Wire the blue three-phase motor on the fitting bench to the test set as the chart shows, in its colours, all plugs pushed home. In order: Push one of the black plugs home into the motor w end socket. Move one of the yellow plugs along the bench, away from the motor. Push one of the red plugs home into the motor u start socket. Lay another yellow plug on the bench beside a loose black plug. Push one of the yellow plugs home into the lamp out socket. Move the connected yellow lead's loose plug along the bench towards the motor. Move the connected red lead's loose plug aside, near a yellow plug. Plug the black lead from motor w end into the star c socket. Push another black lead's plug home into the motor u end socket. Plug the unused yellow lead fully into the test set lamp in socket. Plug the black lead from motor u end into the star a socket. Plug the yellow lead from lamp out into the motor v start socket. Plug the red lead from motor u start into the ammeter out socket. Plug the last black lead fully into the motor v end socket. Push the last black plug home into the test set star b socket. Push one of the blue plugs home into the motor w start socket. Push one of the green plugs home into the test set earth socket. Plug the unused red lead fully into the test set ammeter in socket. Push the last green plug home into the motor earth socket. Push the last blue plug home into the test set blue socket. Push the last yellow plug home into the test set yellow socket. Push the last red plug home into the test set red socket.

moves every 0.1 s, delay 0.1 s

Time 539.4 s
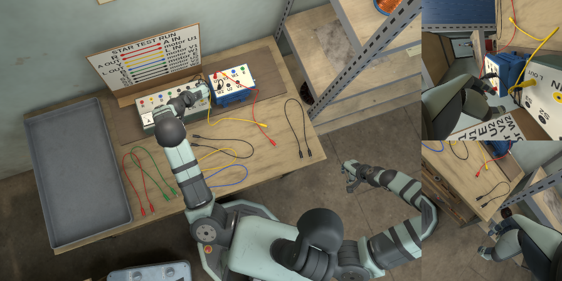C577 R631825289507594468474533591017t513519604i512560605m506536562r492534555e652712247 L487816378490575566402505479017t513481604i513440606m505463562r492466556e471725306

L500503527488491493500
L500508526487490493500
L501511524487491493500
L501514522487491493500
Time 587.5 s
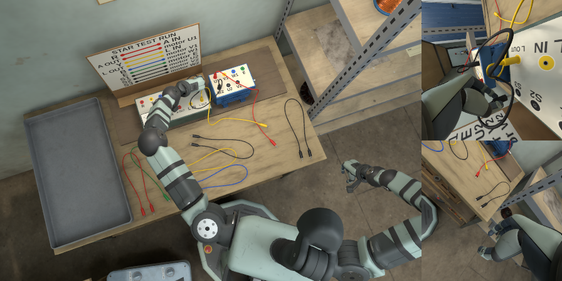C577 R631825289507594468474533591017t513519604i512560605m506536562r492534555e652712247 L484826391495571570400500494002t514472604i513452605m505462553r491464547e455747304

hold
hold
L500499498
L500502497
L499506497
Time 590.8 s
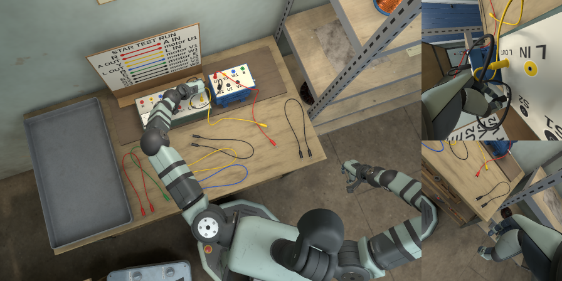C577 R631825289507594468474533591017t513519604i512560605m506536562r492534555e652712247 L483832390496571570400500494001t512471604i513452605m505462553r491464547e455751305

hold
hold
L499502498
hold
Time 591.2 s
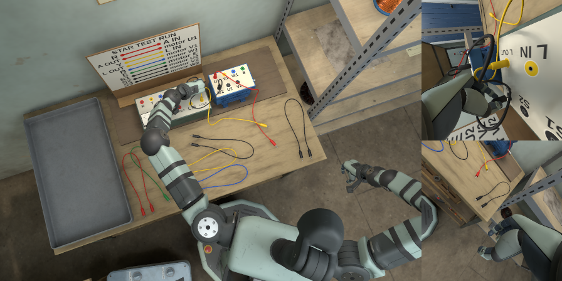C577 R631825289507594468474533591017t513519604i512560605m506536562r492534555e652712247 L483832390496571570400500494001t512471604i513452605m505462553r491464547e456751305

hold
L499501498
L499499497
L499500499
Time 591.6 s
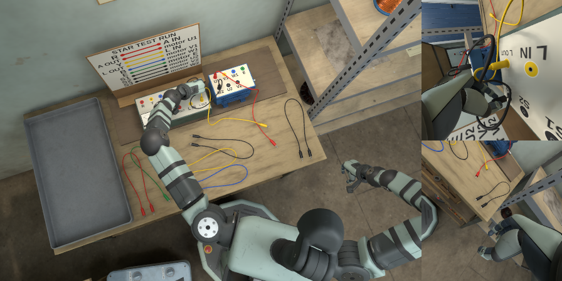C577 R631825289507594468474533591017t513519604i512560605m506536562r492534555e652712247 L483832390496571570400500494001t512471604i513452605m505462553r491464547e455751305

L499501500
L501501499t502483494i503518493
L501501497t502481493i504520491
L500502496
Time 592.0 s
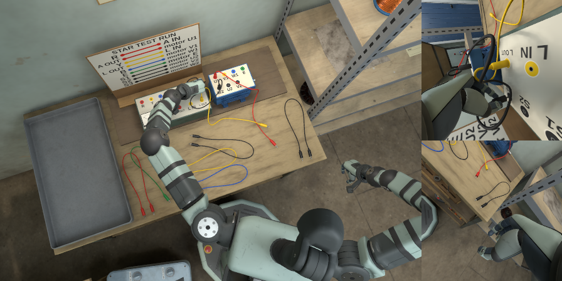C577 R631825289507594468474533591017t513519604i512560605m506536562r492534555e652712247 L484831390496571570400500494001t512471604i515452606m505462553r491464547e456750305

hold
L498502497i504520491
L497502497
L497502499
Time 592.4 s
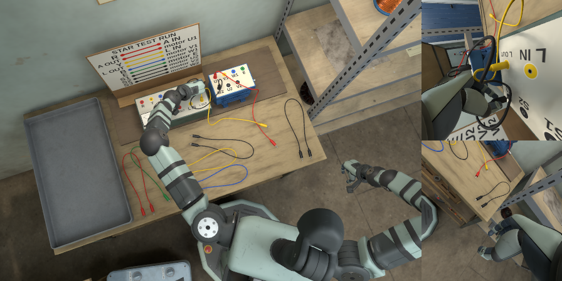C577 R631825289507594468474533591017t513519604i512560605m506536562r492534555e652712247 L483832389495571570400500494001t512471604i513453605m505462553r491464547e455750305

L497502501
L499502501
L500503500
L500503499
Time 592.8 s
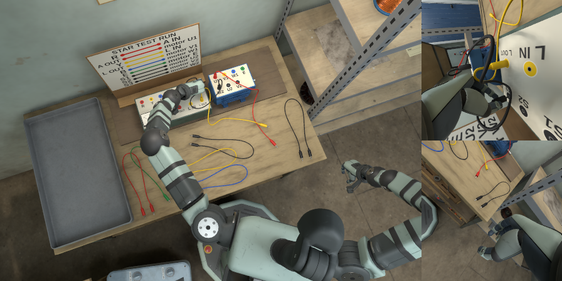C577 R631825289507594468474533591017t513519604i512560605m506536562r492534555e652712247 L483832390496571570400500494001t512471604i513453605m505462553r491464547e455751305

L500502498
hold
hold
hold
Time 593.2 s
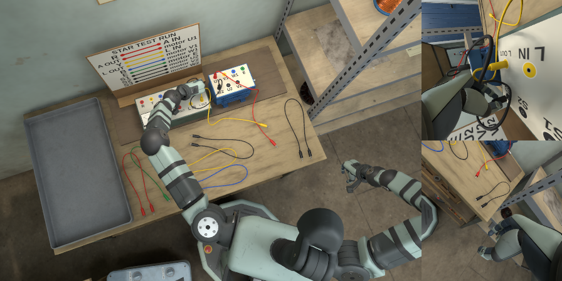C577 R631825289507594468474533591017t513519604i512560605m506536562r492534555e652712247 L483832390495571570400500494001t512471604i513453605m505462553r491464547e456751305

L500500498t502482493i503518492r500500501
L500498498t502491497i502508496m500502503r500501504
L500494500t501501500i499497499m500500505r500500505
L500490501t500505500i498493500m500501507r500502507
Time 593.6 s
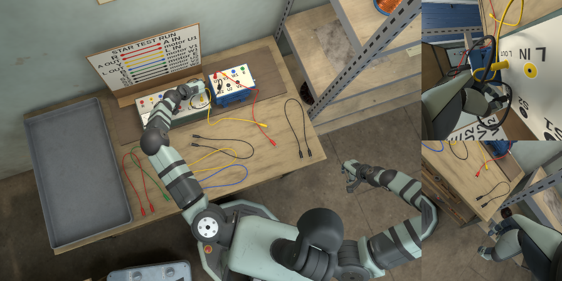C577 R631825289507594468474533591017t513519604i512560605m506536562r492534555e652712247 L483832390495571570400500494001t513472604i515452605m505463554r491464549e455750305

L501488501t499505500i498493500m500500504
L501491499t499505500m500500502
Lt500502500i499498500m500500502
Lr500500501
